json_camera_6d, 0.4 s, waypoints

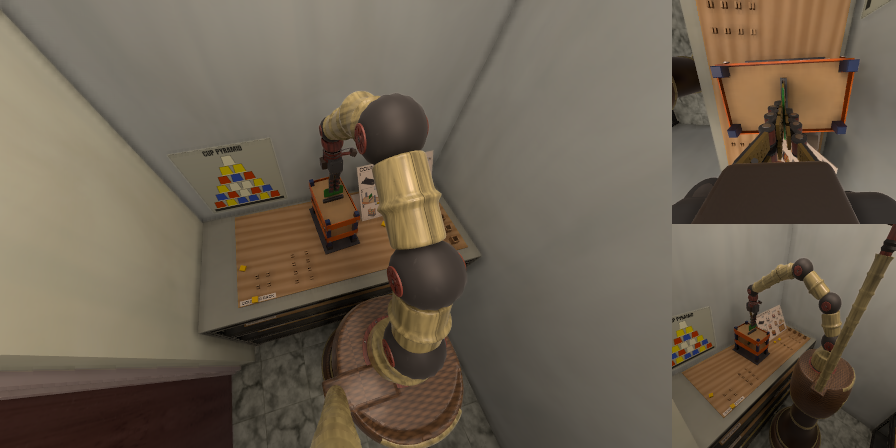R -11 -156 957, 0 54 84, -34 -79 51, 2. Base. Camera 1054, 0 -53 -85
{"arm": {"position": [-0.011, -0.156, 0.957], "rotation": [-0.941, 0.286, -0.181, -0.338, -0.788, 0.514], "gripper": 0.002}, "base": [0.000, 0.000, 0.000]}

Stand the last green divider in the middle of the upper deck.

{"arm": {"position": [-0.013, -0.151, 0.965], "rotation": [-0.941, 0.287, -0.180, -0.339, -0.791, 0.509], "gripper": 0.000}, "base": [0.000, 0.000, 0.000]}
